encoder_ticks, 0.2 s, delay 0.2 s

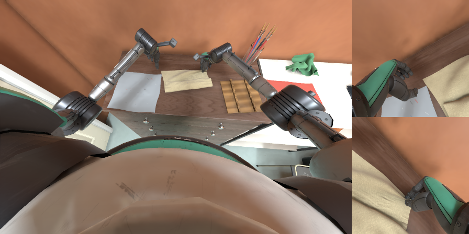R joints 53 13 -60 52 37 -45 20, 633 -69 170, 0 0 -100, 95 31 0, 0, tips 15 37 125, 21 49 125, 5 47 125, -13 47 122, -27 49 109. L joints 33 25 -35 87 11 -74 46, 576 193 233, -1 0 -100, -97 -25 1, 40, tips 15 -19 124, 21 -74 126, 4 -75 125, -13 -75 122, -28 -77 109. Torso joints 355. Base. Head 9 66. Camera 72 9 720, 38 6 -92, 15 -99 0
2651,2199,1365,2635,2473,1538,2271,0,15,37,125,21,49,125,5,47,125,-13,47,122,-27,49,109,2426,2334,1653,3041,2178,1201,2567,40,15,-19,124,21,-74,126,4,-75,125,-13,-75,122,-28,-77,109,355,0,0,2048,2146,2797

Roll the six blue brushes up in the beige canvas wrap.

2642,2217,1371,2659,2445,1524,2318,0,16,50,120,21,44,123,5,44,124,-13,48,122,-28,49,109,2426,2334,1653,3041,2178,1201,2567,40,15,-19,125,21,-74,126,4,-75,126,-13,-75,122,-28,-77,109,355,0,0,2048,2144,2796
